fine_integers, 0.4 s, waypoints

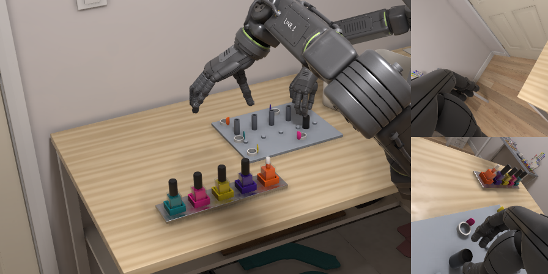R 428 -429 68, 0 0 -100, 24 97 0, 28, tips 12 19 104, 20 59 106, 5 60 105, -8 34 55, -18 32 50. L 433 215 412, 0 0 -100, -93 -38 0, 81, tips 13 10 103, 18 -89 104, 3 -90 105, -11 -90 102, -24 -88 86. Base. Camera 35 1256 993, 33 -80 -51, -93 -36 -4
42764,-42860,6803,-3742,-31184,-42,2796,1241,1902,10430,2038,5933,10566,512,5982,10479,-796,3402,5502,-1778,3245,4958,43277,21549,41241,-26081,17489,38,8060,1266,1034,10330,1773,-8905,10425,333,-8955,10524,-1054,-9010,10210,-2366,-8789,8573,0,0,0

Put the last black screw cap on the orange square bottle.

42720,-42868,4289,-3756,-31178,-44,2285,1241,2252,10430,2038,5433,10466,512,5682,10479,-798,3404,5504,-1762,3246,4970,43289,21545,41235,-26085,17492,37,8060,1266,1034,10330,1773,-8905,10425,333,-8955,10524,-1054,-9010,10210,-2366,-8789,8573,5,1,0
